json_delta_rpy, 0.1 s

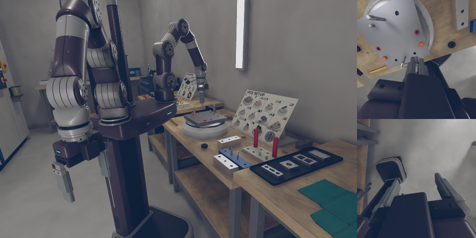R 269 -479 255, 0 0 -100, 0 -100 0, 94. L 150 471 240, 1 0 -100, 35 -94 1, 11. Base. Camera 685 -720 537, -50 81 -30, 86 50 -6

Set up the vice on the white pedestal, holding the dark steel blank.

{"left": {"position": {"x": -20.8, "y": 9.9, "z": 3.2}, "rotation": {"roll": -0.1, "pitch": -0.1, "yaw": 3.2}, "grip": 0.00}}
